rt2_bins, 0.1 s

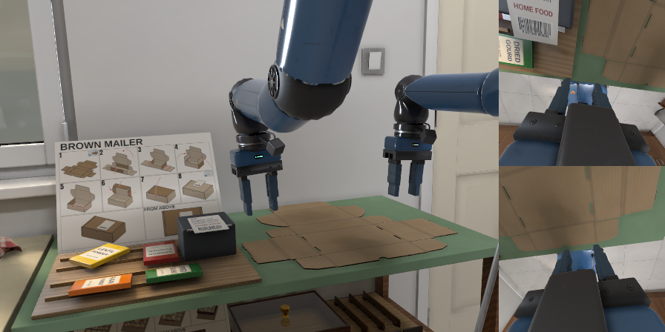R 598 -171 140, 0 8 -100, 0 -100 -8, 44. L 591 177 143, 0 -7 -100, 0 -100 7, 44. Base. Camera -221 427 376, 95 -27 -17, -28 -96 -4

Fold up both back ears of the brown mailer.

0 128 128 128 128 128 128 136 128 127 128 128 128 128 135 128 128 128
